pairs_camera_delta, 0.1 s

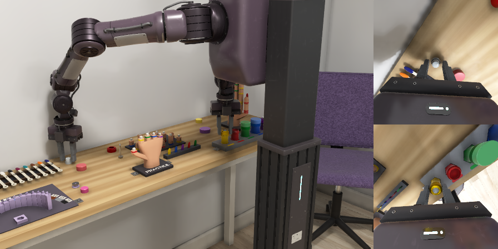R 149 26 1627, 1 95 32, 100 -4 8, 33. L -429 120 1502, 1 95 32, 97 6 -23, 34. Base. Camera 1364, -1 -95 -31

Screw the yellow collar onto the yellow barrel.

R: position x=+0 y=+0 z=+0 rotation rx=-0.1 ry=-0.5 rz=-0.2 grip=-7 | L: position x=+0 y=+0 z=+0 | base forward=+0 left=+0 turn_left=+0.0
